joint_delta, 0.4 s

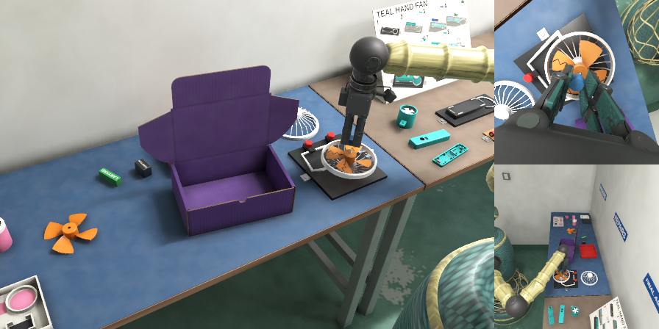R joints 115 50 81 113 110 94 -163, 652 -189 131, -1 -1 -100, -71 71 0, 22. Torso joints 404. Camera -83 554 905, 65 -38 -66, -48 -88 4

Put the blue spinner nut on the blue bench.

R511491458409490495850495
